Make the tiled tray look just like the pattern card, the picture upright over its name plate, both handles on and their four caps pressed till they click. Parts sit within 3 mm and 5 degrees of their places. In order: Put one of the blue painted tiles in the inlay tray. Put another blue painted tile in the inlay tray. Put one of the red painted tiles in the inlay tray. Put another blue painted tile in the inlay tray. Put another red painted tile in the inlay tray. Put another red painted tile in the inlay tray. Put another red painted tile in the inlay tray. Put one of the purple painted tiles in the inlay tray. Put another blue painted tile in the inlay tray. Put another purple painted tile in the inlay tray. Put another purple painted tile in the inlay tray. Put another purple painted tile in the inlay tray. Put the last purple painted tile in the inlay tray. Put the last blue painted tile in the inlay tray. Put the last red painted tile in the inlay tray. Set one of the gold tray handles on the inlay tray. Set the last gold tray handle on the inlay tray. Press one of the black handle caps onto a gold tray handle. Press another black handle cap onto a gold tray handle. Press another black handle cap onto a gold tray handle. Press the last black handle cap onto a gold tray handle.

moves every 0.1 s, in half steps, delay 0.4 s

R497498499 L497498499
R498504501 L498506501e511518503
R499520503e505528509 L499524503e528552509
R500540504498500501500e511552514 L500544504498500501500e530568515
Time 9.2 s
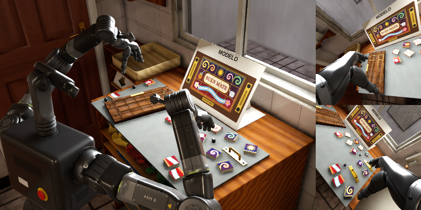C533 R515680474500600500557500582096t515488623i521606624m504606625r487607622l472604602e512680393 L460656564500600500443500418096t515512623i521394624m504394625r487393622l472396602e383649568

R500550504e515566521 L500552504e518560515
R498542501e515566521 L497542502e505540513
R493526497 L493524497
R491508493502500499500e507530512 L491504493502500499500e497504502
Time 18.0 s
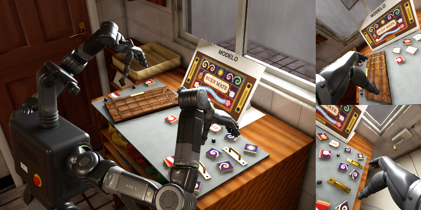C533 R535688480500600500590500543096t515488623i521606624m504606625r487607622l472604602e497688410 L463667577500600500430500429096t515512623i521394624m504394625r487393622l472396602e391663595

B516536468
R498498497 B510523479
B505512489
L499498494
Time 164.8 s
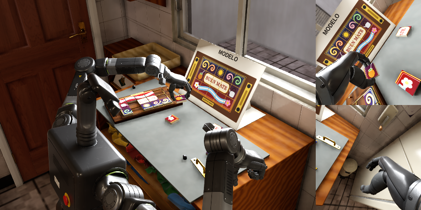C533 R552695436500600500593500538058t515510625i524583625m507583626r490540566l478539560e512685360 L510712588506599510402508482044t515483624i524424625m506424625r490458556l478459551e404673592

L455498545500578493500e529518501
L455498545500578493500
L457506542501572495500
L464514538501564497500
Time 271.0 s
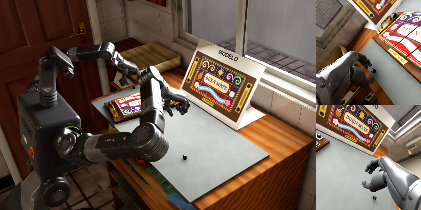C533 R503698534501600501595499530029t515525624i524569625m506569625r490540566l479539559e479666451 L448721647500600500403500474032t515476624i523430625m507430626r490460566l478460559e348685657

R497496420498504501500
R497506448
R499506475
hold
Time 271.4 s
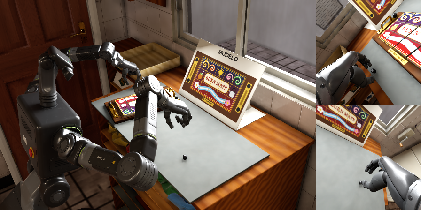C533 R503694508501600501596499527029t515525624i524569625m506569625r490540566l479539559e470677431 L448721647500600500404500474032t515476624i523430625m507430626r490460566l478460559e348685657

hold
hold
hold
hold
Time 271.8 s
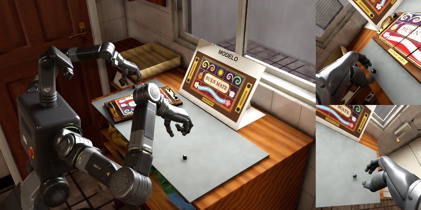C533 R503695498500600500597500526029t515525624i524569625m506569625r490540566l479539559e465684424 L448721647500600500404500474032t515476624i523430625m507430626r490460566l478461559e348685657

R495498503
hold
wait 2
L503508498500502500500t500498500i500502500m500502500
L511518498t500497499i500501500m500502499
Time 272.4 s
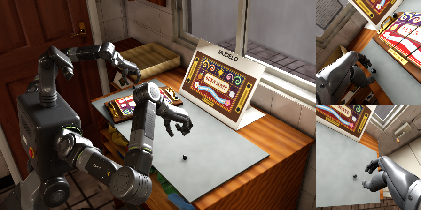C533 R502695499500600500597500526029t515525624i524569625m506569625r490540566l479539559e465684424 L448721647500600500404500474032t515476624i523430625m507430626r490460566l478460559e348685657

L509524499t501490498i500504499m499505498r500500498l501500498
L502522499t500499500i500499500m500501500r499500500l501500500
L497514499t500495500i500502500m500503500r500500499l501500499
Lt500505501i500500501m500498501r500500501l500500501
hold
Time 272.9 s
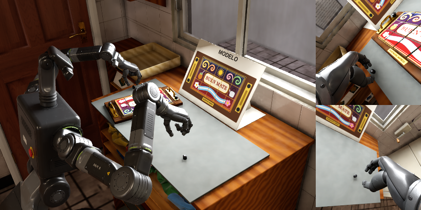C533 R502695499500600500597500526029t515525624i524569625m506569625r490540566l479539559e465684424 L449723647500600500403500475029t515475624i523431625m507431625r490460566l478461559e349685657

Lt500504501
hold
Lt500495500i500505500m500505500
Lt500494500
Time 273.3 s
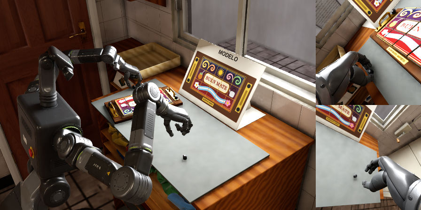C533 R502695499500600500597500526029t515525624i524569625m506569625r490540566l479539559e465684424 L450726647500600500403500475022t515470624i523432625m506434625r490460565l479460559e349687657

L500496500500498500500t500494500i500506500m500505500
Lt500496500i500506500m500505500
Lt500496500i500506500m500505500
L497498499t500496500i500506500m500505500
